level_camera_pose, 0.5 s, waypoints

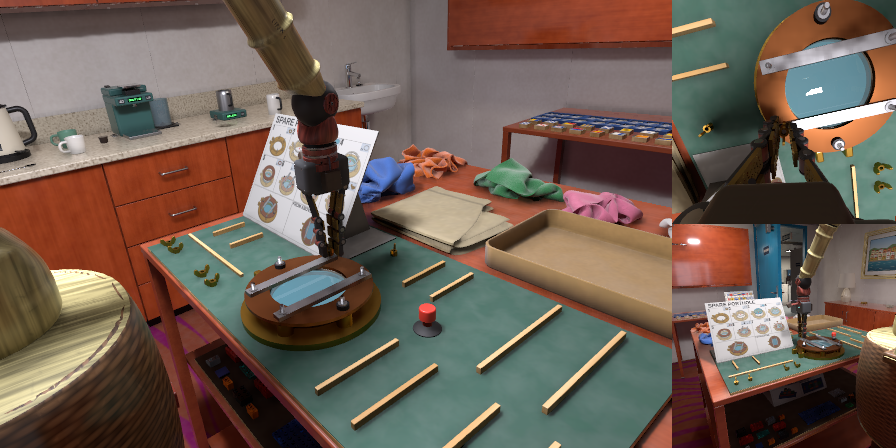R -45 397 811, 0 100 0, -88 0 -47, 14. Base. Camera 487, -3 40 92, 100 8 0
R489599453500600500412500453014 B500500500

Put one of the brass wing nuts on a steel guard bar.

R488599453500600500403500523025
